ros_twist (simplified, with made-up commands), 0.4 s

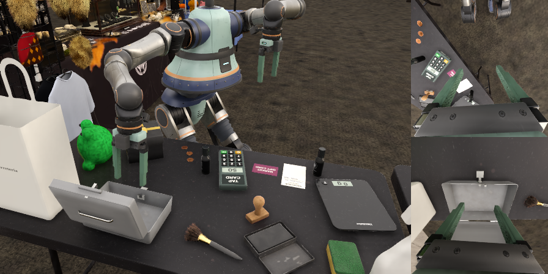R 389 -690 117, 7 -17 -98, 94 34 1, 72. L 405 -73 259, 0 0 -100, 0 100 0, 80. Camera 1018 -1052 645, -60 63 -50, 72 69 0

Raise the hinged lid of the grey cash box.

right_twist: {linear: {x: 0.000, y: 0.005, z: -0.017}, angular: {x: 0.00, y: 0.00, z: 0.00}}
right_gripper: {position: 0.072}
left_twist: {linear: {x: 0.000, y: 0.000, z: 0.000}, angular: {x: 0.00, y: 0.00, z: 0.00}}
left_gripper: {position: 0.080}
